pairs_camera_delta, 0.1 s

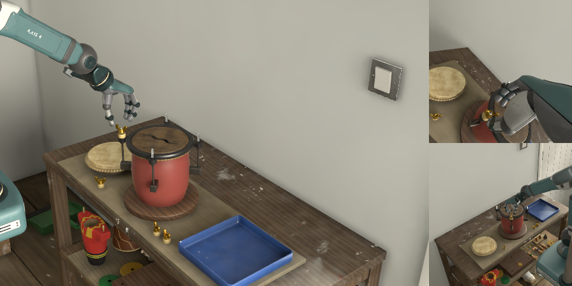R -260 -68 1726, -2 88 47, 72 -32 62, 36, tips 15 21 124, 24 72 125, 6 72 125. Base. Camera 1029, 2 -88 -47

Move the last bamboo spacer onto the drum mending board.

position x=+0 y=+12 z=+6 rotation rx=-0.1 ry=+0.0 rz=+0.0 grip=-1 thumb thumb_x=+0 thumb_y=+0 thumb_z=+0 index index_x=+0 index_y=+0 index_z=+0 middle middle_x=+0 middle_y=+0 middle_z=+0 | base forward=+0 left=+0 turn_left=+0.0
